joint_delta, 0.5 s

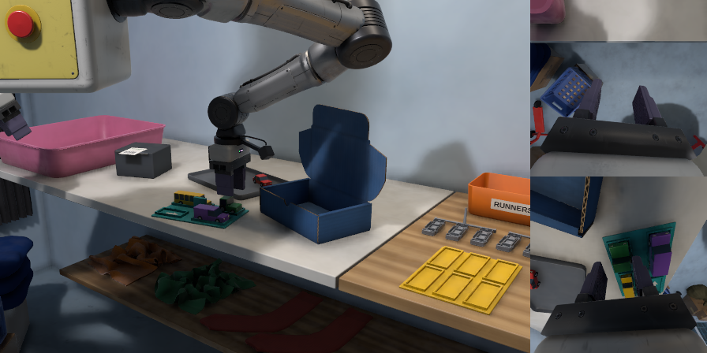R joints 69 57 -112 119 58 -63 5, 363 -271 62, 0 0 -100, -92 39 0, 42. L joints 52 65 -76 131 55 -62 23, 403 227 183, 30 -30 -91, -71 -71 0, 50. Torso joints 411. Base. Camera -795 -414 431, 96 5 -28, 5 -100 -1

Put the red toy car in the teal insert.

R543459553318650496577506 B500500500
